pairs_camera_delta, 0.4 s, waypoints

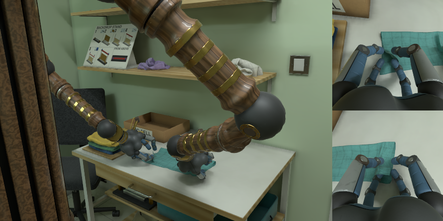R 147 239 1234, 37 40 84, 29 81 -51, 36, tips 0 -28 179, 28 0 179, 0 28 179, -27 0 179. L -81 202 1392, 61 44 66, 74 -62 -26, 36, tips 0 28 179, 28 0 179, 0 -28 179, -28 0 179. Base. Camera 617, -4 -96 -28

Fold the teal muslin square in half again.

R: position x=-22 y=-6 z=-32 rotation rx=+0.2 ry=+0.7 rz=+1.6 grip=+9 thumb thumb_x=+0 thumb_y=-5 thumb_z=+0 index index_x=+4 index_y=+0 index_z=+0 middle middle_x=+0 middle_y=+4 middle_z=+0 ring ring_x=-5 ring_y=+0 ring_z=+0 | L: position x=-22 y=-5 z=-32 rotation rx=-0.9 ry=-0.1 rz=+0.5 grip=+9 thumb thumb_x=+0 thumb_y=+6 thumb_z=+0 index index_x=+6 index_y=+0 index_z=+0 middle middle_x=+0 middle_y=-5 middle_z=+0 ring ring_x=-5 ring_y=+0 ring_z=+0 | base forward=+0 left=+0 turn_left=+0.0
